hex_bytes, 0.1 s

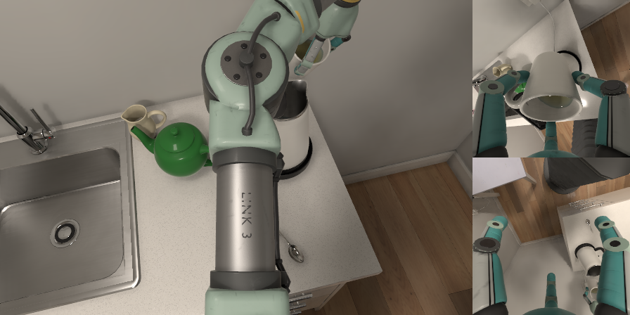R 347 321 99, 0 100 0, -84 0 54, 142, tips 0 -82 147, 71 41 147, -71 41 147. L 104 475 534, -28 94 20, 94 23 25, 72, tips 0 44 146, 39 -23 146, -37 -22 146. Camera 790, -6 85 52, 100 7 0

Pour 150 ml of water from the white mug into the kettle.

80080080080080080000080080080080080080080080080080080080080080080098C800800800800800800800800800
